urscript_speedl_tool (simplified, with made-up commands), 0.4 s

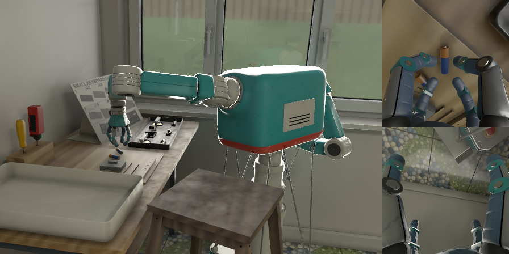R 444 738 1695, 0 100 -3, -73 2 69, 126, tips 0 -73 123, 72 0 123, 0 72 123, -72 0 123. L -285 507 1445, 1 100 0, 26 0 97, 34, tips 0 24 123, 24 0 123, 0 -24 123, -24 0 123. Base. Camera 1291, 1 29 96, 100 -3 0

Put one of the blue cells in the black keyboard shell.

right: speedl(in_tool([0.000, 0.000, 0.000, 0.00, 0.00, 0.00]), a=5)
right: rq_move(0)
right: set_thumb([0.000, 0.000, 0.000])
right: set_index([0.000, 0.000, 0.000])
right: set_middle([0.000, 0.000, 0.000])
right: set_ring([0.000, 0.000, 0.000])
left: speedl(in_tool([0.001, -0.002, 0.062, 0.00, 0.00, 0.00]), a=5)
left: rq_move(188)
left: set_thumb([0.000, 0.008, 0.003])
left: set_index([0.009, 0.000, 0.004])
left: set_middle([0.000, -0.011, 0.005])
left: set_ring([-0.012, 0.000, 0.004])
set_base([0.000, 0.000, 0.000])
